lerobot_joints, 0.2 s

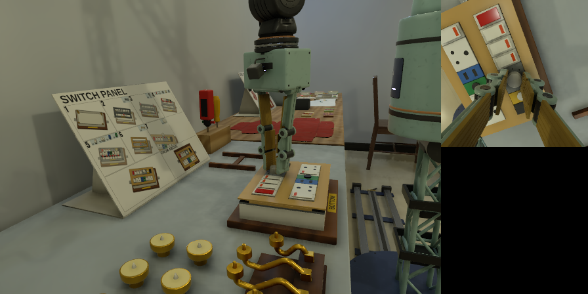R joints -49 58 125 1 -3 -13, 420 447 92, 0 0 -100, 87 -49 0, 25. Torso joints 345. Base. Camera 287 1078 304, 38 -89 -26, -92 -38 -5
{"j1.pos": -48.9, "j2.pos": 57.8, "j3.pos": 125.1, "j4.pos": 1.2, "j5.pos": -2.8, "j6.pos": -13.1, "grip.pos": 14, "t1.pos": 345.0, "forward.pos": 0.0, "left.pos": 0.0, "turn_left.pos": 0.0}

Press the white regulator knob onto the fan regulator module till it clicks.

{"j1.pos": -48.9, "j2.pos": 58.6, "j3.pos": 124.8, "j4.pos": 1.4, "j5.pos": -3.3, "j6.pos": -13.3, "grip.pos": 10, "t1.pos": 344.2, "forward.pos": 0.0, "left.pos": 0.1, "turn_left.pos": 0.0}
